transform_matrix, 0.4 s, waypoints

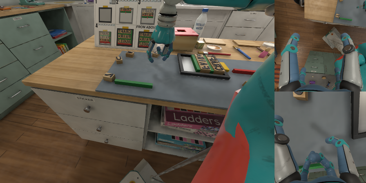R 378 -394 68, 7 -3 -100, -92 39 -8, 68, tips 0 -98 105, 27 0 125, 0 -17 79, -29 0 124. L 488 63 540, -1 0 -100, 0 -100 0, 126, tips 0 73 123, 73 0 123, 0 -73 123, -73 0 123. Base. Head -42 45. Camera 137 -54 274, 53 -47 -71, -67 -74 0
right matrix: -0.389 -0.918 0.072 0.378 -0.921 0.388 -0.025 -0.394 -0.005 -0.076 -0.997 0.068; gripper: 0.068; thumb: 0.000 -0.098 0.105; index: 0.027 0.000 0.125; middle: 0.000 -0.017 0.079; ring: -0.029 0.000 0.124
left matrix: 1.000 0.002 -0.006 0.488 0.002 -1.000 0.001 0.063 -0.006 -0.001 -1.000 0.540; gripper: 0.126; thumb: 0.000 0.073 0.123; index: 0.073 0.000 0.123; middle: 0.000 -0.073 0.123; ring: -0.073 0.000 0.123
base: 0.000 0.000 0.000
head: -0.732 0.784

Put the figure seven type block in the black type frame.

right matrix: 0.416 -0.908 0.046 0.408 -0.910 -0.415 0.027 -0.329 -0.006 -0.053 -0.999 0.068
